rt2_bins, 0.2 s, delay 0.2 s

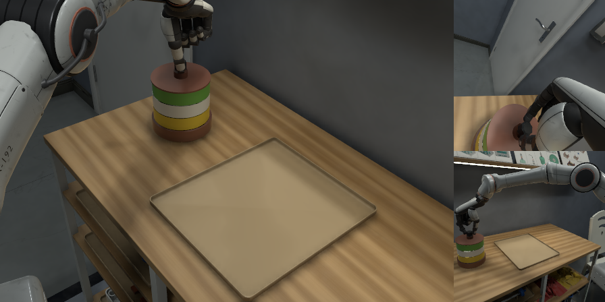R 592 674 936, 3 -1 -100, 46 89 1, 13, tips 16 40 177, 25 86 178, 8 63 108, -14 58 97, -31 57 87. Camera 225 -346 1499, 35 71 -61, 91 -42 3

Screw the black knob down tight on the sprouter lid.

0 128 128 128 128 128 128 217 128 124 128 128 132 128 128 128 128 128 128 128 128 128 128
